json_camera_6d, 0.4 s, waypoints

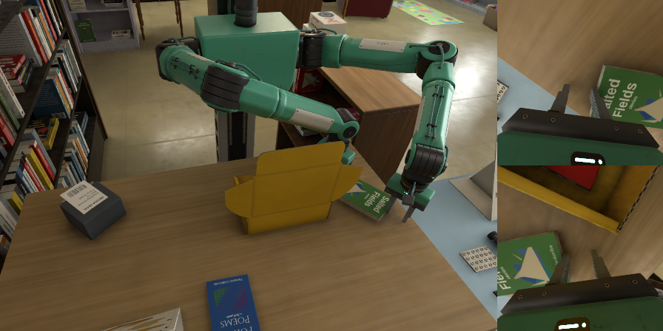R 263 33 1053, -3 73 68, -74 -48 48, 40. L 440 142 938, -2 74 67, -74 -46 49, 40. Base. Camera 750, 3 -74 -67
{"right": {"position": [0.263, 0.033, 1.053], "rotation": [-0.675, 0.486, -0.555, -0.737, -0.480, 0.476], "gripper": 0.040}, "left": {"position": [0.440, 0.142, 0.938], "rotation": [-0.672, 0.486, -0.559, -0.740, -0.460, 0.490], "gripper": 0.040}, "base": [0.000, 0.000, 0.000]}

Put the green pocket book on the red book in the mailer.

{"right": {"position": [0.255, -0.018, 0.994], "rotation": [-0.629, 0.515, -0.582, -0.777, -0.438, 0.452], "gripper": 0.042}, "left": {"position": [0.432, 0.080, 0.893], "rotation": [-0.627, 0.510, -0.589, -0.778, -0.441, 0.447], "gripper": 0.042}, "base": [0.000, 0.000, 0.000]}
